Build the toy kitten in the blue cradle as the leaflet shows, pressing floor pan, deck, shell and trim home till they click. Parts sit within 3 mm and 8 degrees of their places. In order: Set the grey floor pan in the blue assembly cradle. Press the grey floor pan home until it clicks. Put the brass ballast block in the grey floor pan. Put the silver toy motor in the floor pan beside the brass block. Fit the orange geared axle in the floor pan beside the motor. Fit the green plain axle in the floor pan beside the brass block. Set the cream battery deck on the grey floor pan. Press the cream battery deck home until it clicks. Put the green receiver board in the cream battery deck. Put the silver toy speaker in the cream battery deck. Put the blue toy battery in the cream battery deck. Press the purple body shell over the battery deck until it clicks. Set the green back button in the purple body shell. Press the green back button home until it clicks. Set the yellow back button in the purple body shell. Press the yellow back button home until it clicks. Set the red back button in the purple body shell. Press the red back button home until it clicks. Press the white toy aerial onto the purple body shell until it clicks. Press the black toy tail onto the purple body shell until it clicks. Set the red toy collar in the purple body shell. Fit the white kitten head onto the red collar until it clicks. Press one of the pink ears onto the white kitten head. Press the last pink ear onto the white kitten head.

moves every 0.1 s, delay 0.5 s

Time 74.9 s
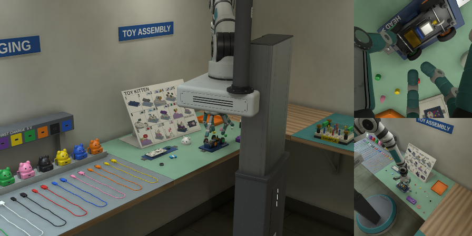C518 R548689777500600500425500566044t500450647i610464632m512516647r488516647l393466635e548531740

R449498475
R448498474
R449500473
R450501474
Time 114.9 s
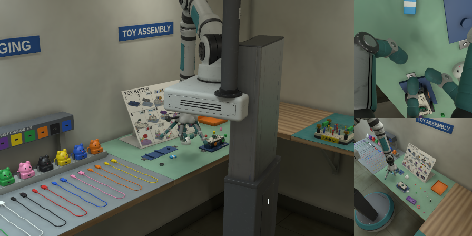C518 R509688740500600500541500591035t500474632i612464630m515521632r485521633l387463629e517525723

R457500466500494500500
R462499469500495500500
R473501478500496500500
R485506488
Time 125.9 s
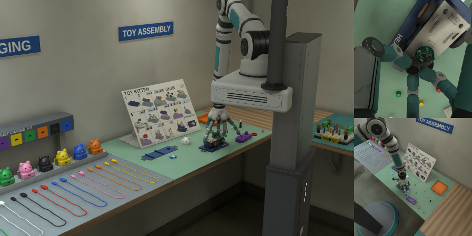C518 R552695774500600500450500586017t500483632i603467638m510513632r490513632l398467638e558533750

Rt500499500m500501500r500501500
Rm500501500r500501500
Rt500499500m501501500r499501500
Rt500498500m501501500r499501500
Rt500498500m501502500r498502500
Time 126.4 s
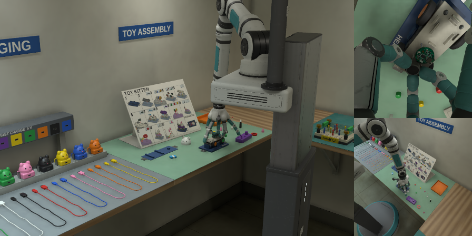C518 R552695774500600500450500586017t500483632i603467638m510513632r490513632l398467638e558534751

Ri503499498m501502500r498502500l497499498
R501498499t500499500i506498495m501502500r499502500l493498495
R501493499i507498494l492497494
R501488499r500501500l493497494
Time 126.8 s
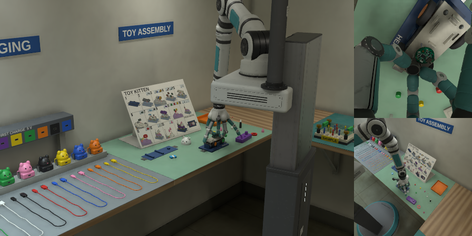C518 R552695774500600500450500586019t500482632i603467638m510514632r490514632l398467638e558533751

R500485499
R500485499l497499497
R500490499
R501496499
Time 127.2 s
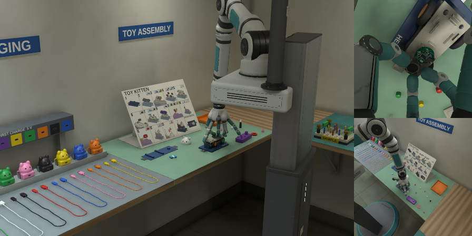C518 R552695774500600500450500586024t500480632i606466635m512516632r488516632l395466636e558533751

hold
hold
Rt500499501
Rt500491507m505507507r495507507
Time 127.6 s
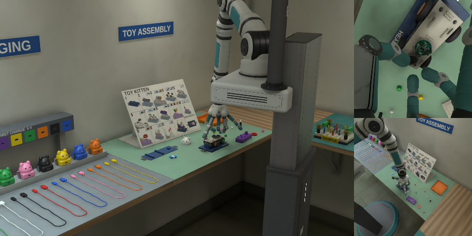C518 R552690774500600500450500586025t500480632i607465635m512517632r488516632l389464630e559528748

Rt500471516m518524516r483524516
Rt500450516m531542516r469542516
Rt500444507m532544508r468544508
Rt500458499m525535499r475535499
Rt500478496m514519496r486519496
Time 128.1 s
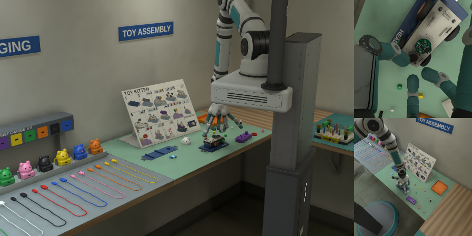C518 R552689774500600500450500586026t500479633i607465635m512517633r488517633l387463629e559528748

hold
hold
R499495498t500505500i506498495m500500499r500500499
R497491496t500511500m497496500r503497500
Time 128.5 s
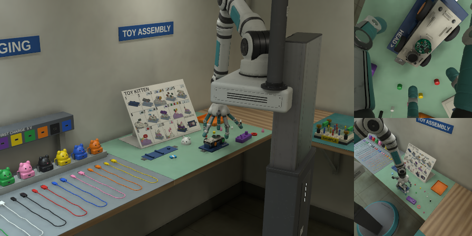C518 R552689774500600500450500586133t500424650i607465635m543560650r457559650l387463629e559528748

R490490490500502500500t500513500m495494500r505494500
R483492484500503500500t500510500m494492500r506492500
R474496478500502500500t500507500m494492500r506491500
R468499474500502500500t500504500m494491500r506491500
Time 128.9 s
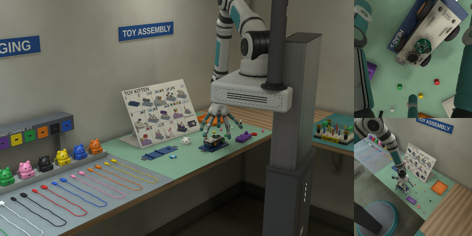C518 R552689774500600500450500586158t500410647i607465634m553572647r447572647l387463629e559528748

R464501472t500504499m494491499r506491499
R463501472t500504500m494491500r506492500
R463500472500501501500t500506500m494492500r506492500
R464500472t500507500m493491500r507491500
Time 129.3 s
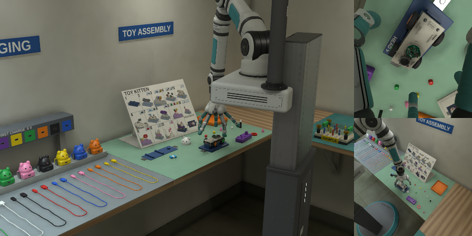C518 R546686769500600500452500588140t500424647i611464631m547564647r453564647l387463629e555524745

R464501472t500507500m493491500r507491500
R463503472500500500500t500507500m493491500r507491500
R463506473t500508500m493491500r506491500
R464509474t500508500m493491500r507491500
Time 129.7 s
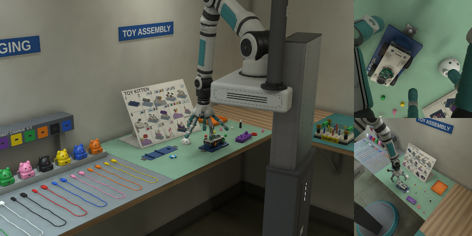C518 R530686757500600500454500589120t500430647i611464631m539554647r461554647l387463629e542524739

R466510473499501501500t500508500m493490500r507490500
R468510474500502501500t500508500m493490500r507490500
R476512478500502500500t500510500m493490500r507490500
R483514485t500511500m493490500r507490500
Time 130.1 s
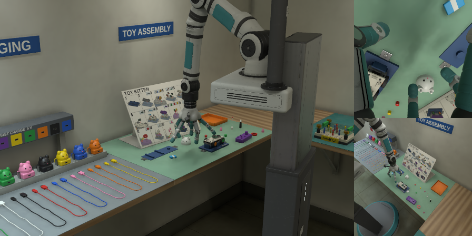C518 R514687746500600500454500589097t500439647i611464631m532544647r468544647l387463629e529524731

R492513492t500511500m496494500r504494500
R499510498t500511500m497495500r503495500
Rt500511500m497497500r503496500
R501501501t500511500
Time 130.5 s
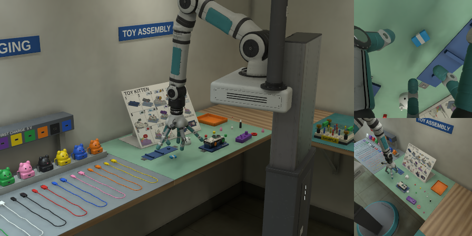C518 R499692735500600501456500590071t500449647i611464631m523532647r476532647l387463629e517529722

Rt500503499m497496499r503496499l501500501
Rt500501500m500499500r501500500l499500500
Rt500501500r500500499
Rt500503500i502499498r499501500
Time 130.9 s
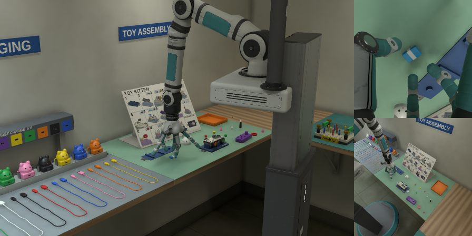C518 R495697732501600500457500590049t500463647i611464631m518524647r482525647l387463629e512534720

Rt500503500
R502499501
hold
hold
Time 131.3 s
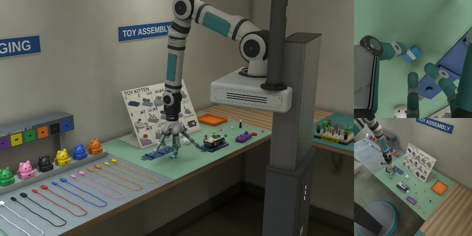C518 R495698732500600500457500590040t500469647i611464631m516522647r484522647l387463629e512535720

hold
R501506500t500504500m497497500r502497500
R501512500t500505500m497496500r503496500
R501514500500501501500t500505500m496495500
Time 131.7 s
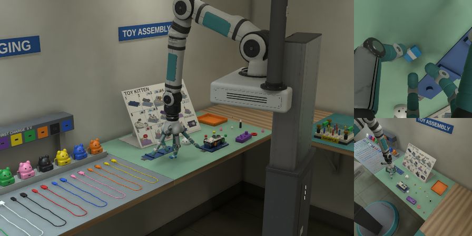C518 R496698732500600500457500590039t500472647i613463629m516522647r484522647l388464630e512535720

R501512501t500505500m497495500r503496500
R501507500t500505500m497495500r503496500
R501502500t500505500m496495500r503496500
Rt500505500m497495500r503496500
Rt500502500m496495500r503496500
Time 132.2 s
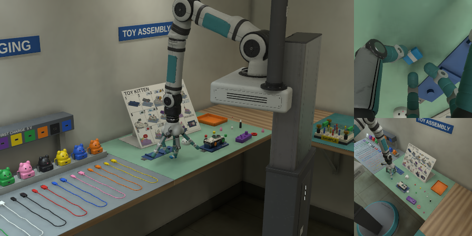C518 R496700732500600500457500590034t500475647i613463629m515520647r485520647l388464630e511537721

Rt500502499m498497498r501498499
Rt500506496i498501501m496495496r502497497l501500500
R503502499499500499500t500509495i495502505m496494495r503496496l504501504
Rt500508496i492503507l507502506
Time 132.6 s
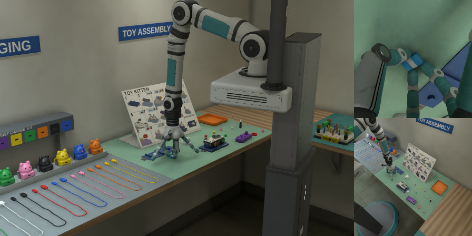C518 R495704733499600500457499590023t500481647i613463629m511516647r488516647l388464630e510540722

Ri493502506l506502505
R502499500i494502505r502495498l506502505
R502493500i495502504
R502486500500502500500
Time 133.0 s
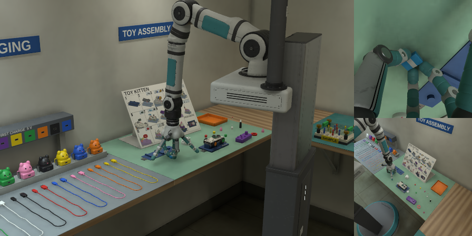C518 R495704733499600500457499590020t500482647i612463630m510514647r490515647l389464631e511540722

R507481503500513500500l502501502
R513479507500524500500
R517482510500532500500
R519485510500536500500
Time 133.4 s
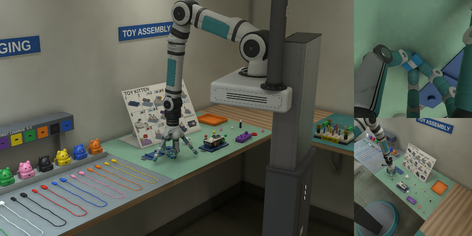C518 R496704732500600500457500590019t500483647i604466637m510514647r490515646l396466637e511541722

R519486511500537500500i499500501m498493498r502495498
R519484511500537500500
R520485512500537500500
R522487513500537499500
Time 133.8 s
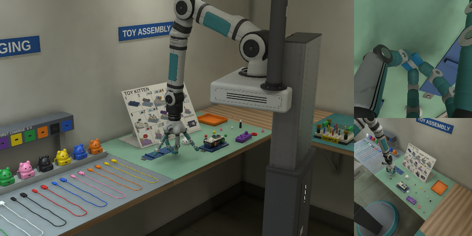C518 R498697734500600500475500597019t500483647i601468640m510514647r490514646l400468640e514534722

R524491514500537499500
R524494514500537500500
R525496515500537500500
R526498516500536500500
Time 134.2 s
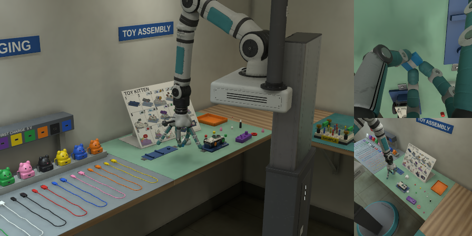C518 R506690738500600500529500596019t500482647i600468640m510514647r490514646l402468641e521527725

R526499517500536500500
R526499517500537500500
R525499517500537500500
R525499517500537500500
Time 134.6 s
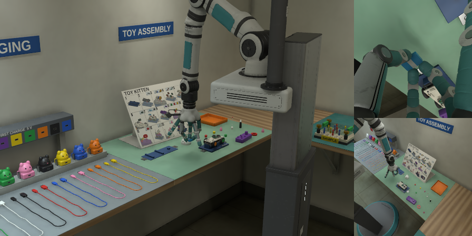C518 R516686744500600500576500565019t500482647i599468640m510514647r490514646l402468641e528523730

R524499517501537499500m497493496r501495498l499499499
R524498516501536499500
R522499515500535500500
R518501513500533500500
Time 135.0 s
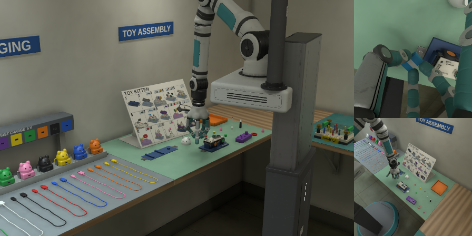C518 R527686751500600500599500515019t500482647i599468640m510514647r490514646l402468641e537523736

R511507507500521500500
R505511502500508500500
R501507500
R500502499501500500500
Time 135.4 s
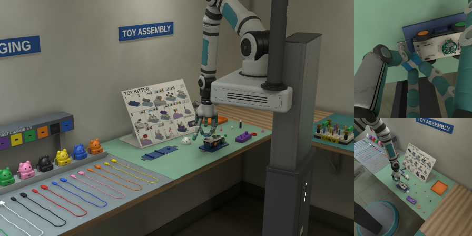C518 R537685759500600500592500461019t500482647i599468640m510514647r490514646l403468642e546523741

hold
R501499499
Rm499493497r500495498
R501500500
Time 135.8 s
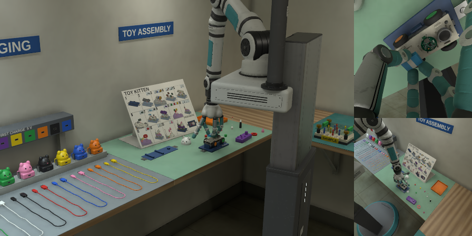C518 R543688762500600499574500433019t500482647i599468640m510514647r490514646l404468642e550526744

R501502499
R501505499
R501507499
R501505499
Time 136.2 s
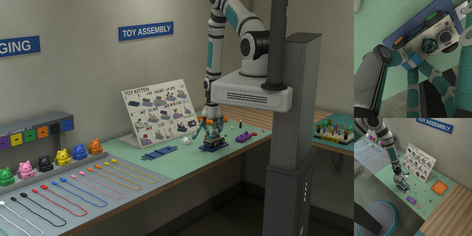C518 R543689762500600500574500433019t500482647i599468640m510514647r490514646l404468642e550526744

hold
hold
Rt500506497m499495498r501496499
Rt500502499m500498499r500499499l499500499
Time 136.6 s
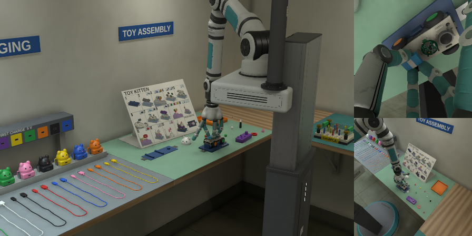C518 R543691762500600500574500433019t500482647i599468640m510513647r489514646l404468642e550527745

Rt500499500m500501500r500501500l499500500
Rr499501500
Rt500499500m501501500l498499499
Rr499501500
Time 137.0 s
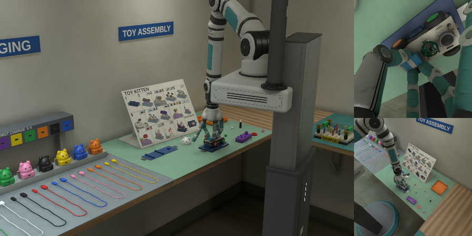C518 R543692762500600500574500433019t500482647i599468640m510514647r489514646l404468642e549529746

Rt500498500i502499499m502502500r498502500l498499499
hold
Ri506498495r499501500l493498495
Rt500500499i508497493l493498495
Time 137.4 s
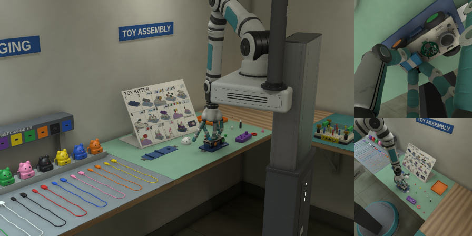C518 R543692762500600500574500433022t500480647i599468640m510515647r489515647l404469643e549529746

Ri508498494m500500499l493498495
R501497500i507498494l493498495
R501494500l495498495
R501492499i504499497l496499496
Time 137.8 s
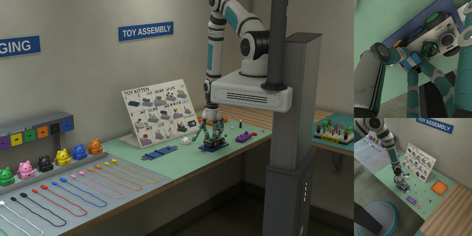C518 R543692762500600500574500433026t500479647i600467640m512517647r487517647l402468641e549529746

R500493499i505498496l496499496
R500496499i504498497l496499496
Ri504499497
Ri504499496
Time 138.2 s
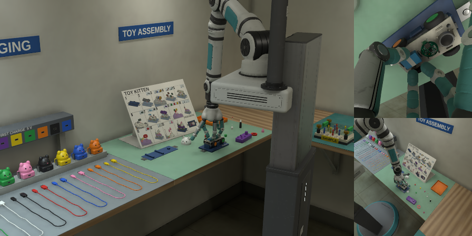C518 R543691763500600500574500433026t500479646i606466636m512517646r487517647l394465636e550528745

R501499499
hold
Ri502499498
hold
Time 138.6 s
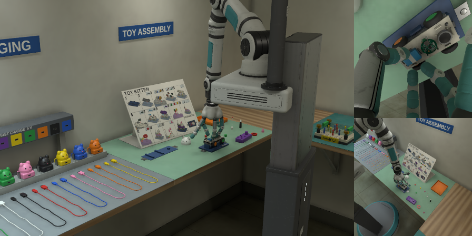C518 R543689763500600500574500433026t500479646i609465633m512517646r487517647l395466636e550526744

R501499498
hold
R500499499
hold
hold
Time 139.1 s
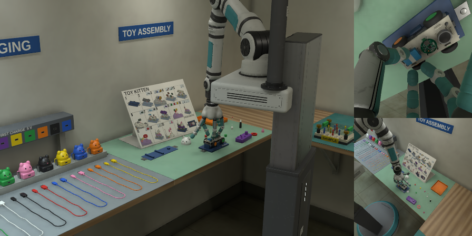C518 R543689763500600500574500433026t500479646i613464629m512517646r487517647l395466636e550526744

R503494500t500496500m503504500r498503500
R507490503t500493500m505506500r496506500
R518491510t500490500m506509500r494509500
R530495518t500489500m507510500r493510500
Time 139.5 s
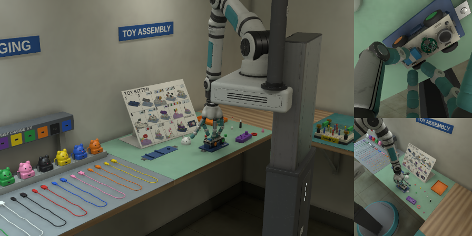C518 R543689762500600500574500433026t500479646i613463629m512517646r487517647l395466636e550526744

R539497526t500489500m507510500r493510500
R544497530t500489500m507510500r493510500
R546497531500498500500t500489500m507510500r493510500
R546499530500497499500t500490500m506509500r494509500
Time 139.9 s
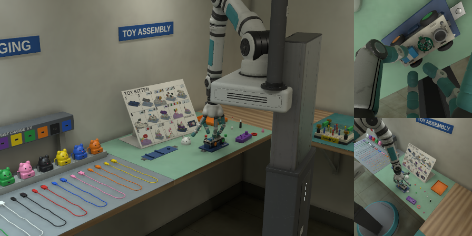C518 R545687763500600500574500433035t500474646i613463629m515520646r485520646l395466636e551524744

R546502530500497499500
R544504530500497500500
R539505526501497500500r499501500
R531505520501497499500
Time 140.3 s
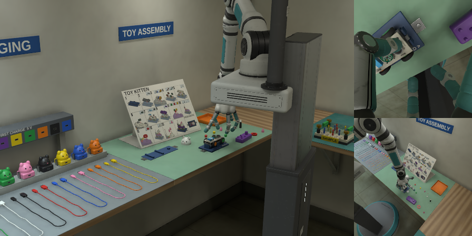C518 R562685775499600500575500434063t500460646i613463629m523532646r477532646l395466636e564524747

R518508511500498499500
R506511503
R500507499
hold
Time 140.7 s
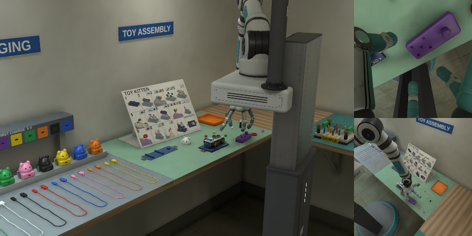C518 R582687788499600500578500437080t500452646i613463629m528539646r472539646l395466636e579528751

hold
R500499499
hold
hold
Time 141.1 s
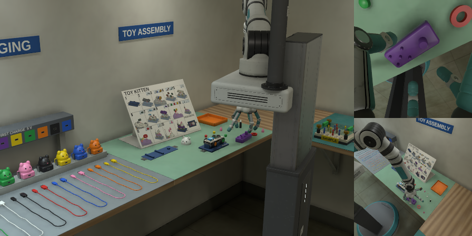C518 R588691792500600499579500439080t500452646i613463629m528539646r472539646l395466636e585534753

hold
R499499500
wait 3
R500505498501498500500t500503500m499497500r502497500l492498493
R500511497t500505500m498496500r503496500
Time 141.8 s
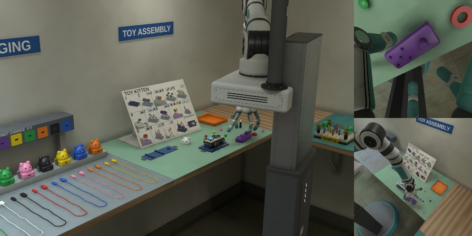C518 R588691792500600500579500439080t500452646i613463629m528539646r472539646l395466636e585534753

R500517497
R500521498500499500500t500505500m497497500r503496500
R500519499t500505500m497497500r503496500
R499513499m497497500r503496500l498499498
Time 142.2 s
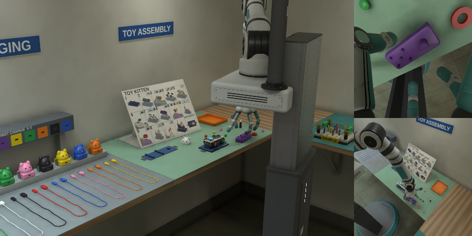C518 R588691792500600500579500439080t500452646i613463629m528539646r472539646l395466636e585534753

R500506499t500504500m498497500r503496500
R500502499t500504500m498496500r503496500
Rt500504500m498497500r503496500
Rt500504500m498497500r503496500
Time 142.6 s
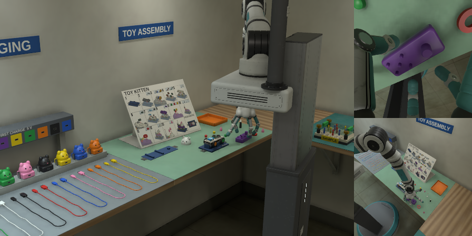C518 R588698792500600500581500441071t500457646i613463629m526536646r475535646l389464631e585540755

Rt500504500m498497500r503496500
Rt500504500m498497500r503496500
Rt500504500m498497500r503496500
Rt500499500m498497500r500499500
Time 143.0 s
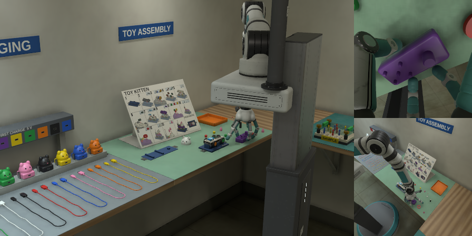C518 R588702792500600500581500441060t500463646i613463629m523532646r478530646l388464630e585544756

Rt500499500m498497501
Rm498497501
Rm497496500
Rm496495500
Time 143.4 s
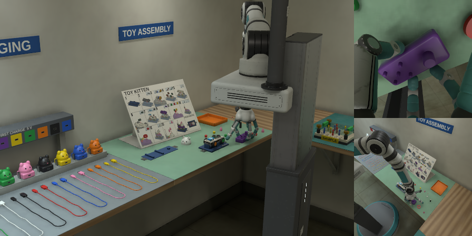C518 R588702792500600500581500441050t500468647i613463629m520528646r482526647l387464629e585544756

Rt500507497i499500501m496494497r504495497
Rt500523489i495502505m489484491r512484491l503501502
Rt500535479i494502505m483475482r518475483l506502505
Rt500537476i494502505m482472480r518474482l508502507
R500498499i494502505l506502505
R500493499i494502505m483472480l504501503
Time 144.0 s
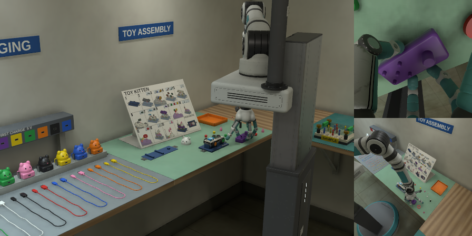C518 R588702792500600500581500441047t500466647i613463629m517524647r481525647l387464629e585544756

R499486498i494502505r515473482
R493478492500502500500i494502504
R484473484500505500500
R472472477500505500500i497501502m484471480r514472482l501500501
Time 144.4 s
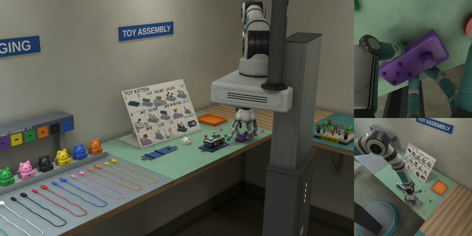C518 R588702792500600500581500441041t500470645i607465634m515523646r486523645l395466636e585544756

R463474472500503500500i495501503
R458479471
R455486472
R452493475499502501500
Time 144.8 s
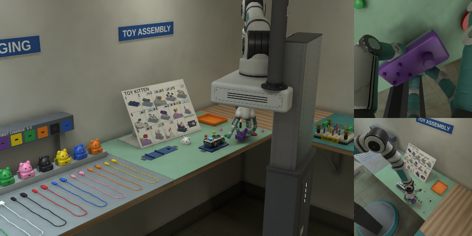C518 R586697791500600500580500440041t500470645i601467639m515523646r486523645l399467639e584538755

R452498477499505501500i499501501m485470480r514472482
R459499478
R469500479
R484505486i501500499m486470480r513472482
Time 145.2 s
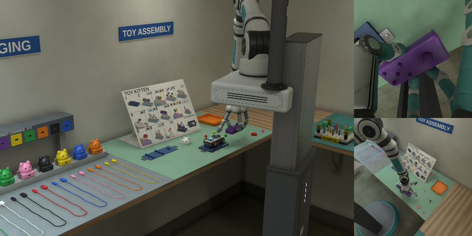C518 R572686780500600501577500436040t500470645i596469642m515523646r485523645l401467640e573526749

R495510494
R500507499
Ri499500500r512471482
Ri497501501
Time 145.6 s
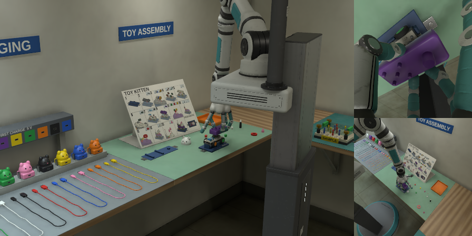C518 R551684770500600500574500433040t500470645i594469643m515523646r485523645l401468641e558523745

hold
R501500499i496501502m487469480
R501501499500498500500
R502502499500497500500
